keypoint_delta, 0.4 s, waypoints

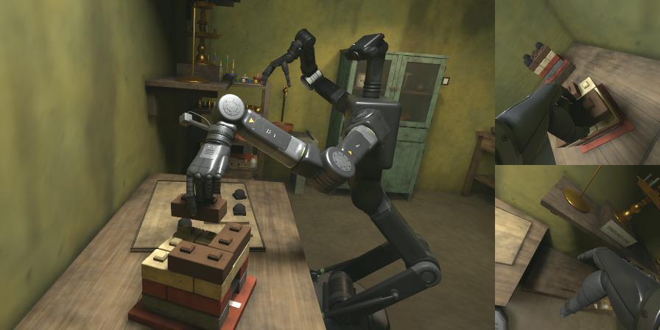R 140 84 1498, 0 100 0, -97 0 23, 96, tips 15 -12 123, 21 106 124, 4 106 125, -13 107 122, -28 104 102. L -83 313 656, 0 100 0, 31 0 95, 33, tips 16 -14 124, 13 -80 125, 7 -45 63, -10 -43 56, -22 -42 51. Base. Camera 1324, 2 31 95, 100 -8 0

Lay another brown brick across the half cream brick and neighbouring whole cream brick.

R500500500t500500500 L502504500494501486502500515t501479496i504522496m500500500r500500500l500500500 B500500500
